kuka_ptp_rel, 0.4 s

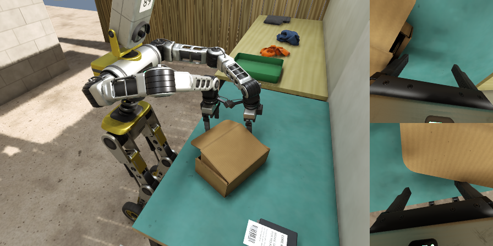R joints 113 3 -118 93 -75 63 82, 426 34 97, 13 0 -99, 0 -100 0, 110. L joints 90 11 -94 57 76 -90 49, 592 112 98, 16 23 -96, -7 97 22, 110. Torso joints 423. Base. Camera 640 -700 745, -33 69 -65, 90 43 -1

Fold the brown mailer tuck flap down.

R: PTP_REL {A1 -0.47, A2 -0.09, A3 -0.40, A4 0.12, A5 -0.55, A6 -0.51, A7 0.34}
L: GRIP(110.0)
